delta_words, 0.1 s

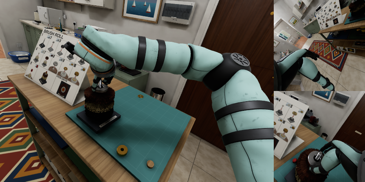R -94 218 393, -33 93 18, 47 0 88, 31, tips 14 11 104, 12 70 105, 5 38 53. L -367 141 -109, 0 100 0, 53 0 -85, 81, tips 13 10 103, 18 -89 104, 3 -90 105. Base. Head -33 14. Camera 1240, 8 48 87, 99 -17 0

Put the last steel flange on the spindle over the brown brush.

R right 0 open 16t499485501i500514500m500500505 L right 0 B500500500
